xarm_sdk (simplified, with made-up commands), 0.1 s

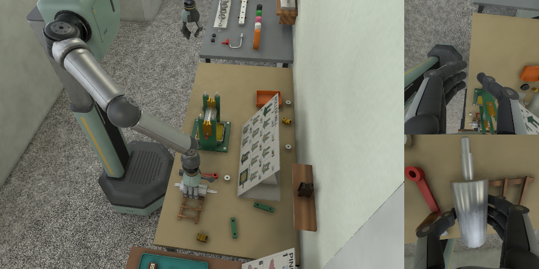R 517 -410 54, 0 -1 -100, -8 -100 1, 47, tips 0 -32 144, 23 32 146, 0 32 146, -23 32 146. L 392 366 324, 0 -1 -100, 100 0 0, 20, tips 0 20 145, 23 -18 147, 0 -18 147, -23 -18 147. Base. Camera 710 -1050 1277, -13 61 -78, 99 15 -5
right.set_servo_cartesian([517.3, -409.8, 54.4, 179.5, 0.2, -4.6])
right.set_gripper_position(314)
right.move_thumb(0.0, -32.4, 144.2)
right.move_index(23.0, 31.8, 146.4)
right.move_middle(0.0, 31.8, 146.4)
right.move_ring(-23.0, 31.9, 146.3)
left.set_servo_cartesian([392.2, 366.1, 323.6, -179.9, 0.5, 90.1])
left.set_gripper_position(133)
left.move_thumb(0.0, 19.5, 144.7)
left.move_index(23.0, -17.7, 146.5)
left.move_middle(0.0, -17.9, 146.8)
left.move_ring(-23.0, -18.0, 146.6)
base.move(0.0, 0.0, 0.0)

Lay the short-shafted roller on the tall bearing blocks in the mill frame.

right.set_servo_cartesian([510.4, -387.0, 103.8, 179.7, -0.7, -12.1])
right.set_gripper_position(216)
right.move_thumb(0.0, -4.0, 134.5)
right.move_index(23.0, 14.0, 142.3)
right.move_middle(0.0, 14.3, 142.5)
right.move_ring(-23.0, 14.4, 142.4)
left.set_servo_cartesian([391.3, 366.4, 323.6, -180.0, 0.6, 90.1])
left.set_gripper_position(134)
left.move_thumb(0.0, 19.6, 144.6)
left.move_index(23.0, -17.8, 146.5)
left.move_middle(0.0, -18.0, 146.7)
left.move_ring(-23.0, -17.4, 146.7)
base.move(0.1, 0.1, 0.0)
